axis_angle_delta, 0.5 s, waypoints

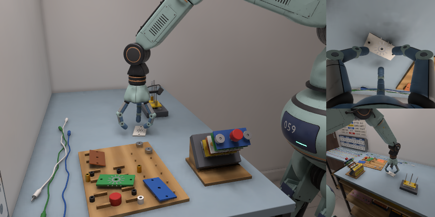R 534 -284 28, 3 1 -100, 30 95 2, 63, tips 0 -37 138, 32 18 138, -38 23 142. Base. Camera 708 654 405, -26 -91 -32, -96 28 0

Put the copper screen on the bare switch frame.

position: 11.9 13.7 3.2; rotation: 0.02 -0.96 0.27 11.9; gripper: 5.8; thumb: 0.0 -0.1 0.0; index: 0.0 0.0 0.0; middle: 0.6 -0.5 -0.4
